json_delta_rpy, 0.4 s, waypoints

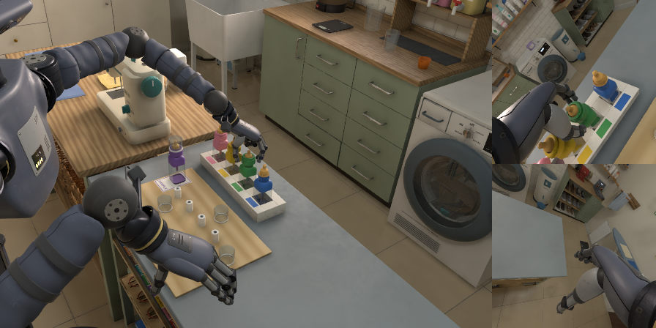R 474 -385 378, 0 0 -100, 100 0 0, 96, tips 15 -12 123, 21 106 124, 4 106 125, -13 107 122, -28 104 102. L 624 335 146, -1 0 -100, -100 -10 1, 53, tips 15 -13 124, 24 -81 125, 6 -81 126, -10 -40 66, -21 -39 60. Base. Camera 506 -902 987, 7 82 -57, 100 -6 4

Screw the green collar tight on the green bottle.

{"right": {"position": {"x": 0.4, "y": -0.2, "z": -0.2}}, "left": {"position": {"x": 2.3, "y": 0.1, "z": 0.2}, "rotation": {"roll": -0.2, "pitch": -0.1, "yaw": 44.9}, "grip": 0.56, "thumb": {"thumb_x": 0.0, "thumb_y": -0.1, "thumb_z": 0.0}, "index": {"index_x": 0.0, "index_y": -0.3, "index_z": 0.0}, "middle": {"middle_x": 0.0, "middle_y": -0.6, "middle_z": 0.0}, "ring": {"ring_x": 0.0, "ring_y": 0.0, "ring_z": -0.5}, "little": {"little_x": 0.5, "little_y": -0.1, "little_z": 0.4}}, "base": {"forward": -0.1, "left": 0.0, "turn_left": 0.0}}
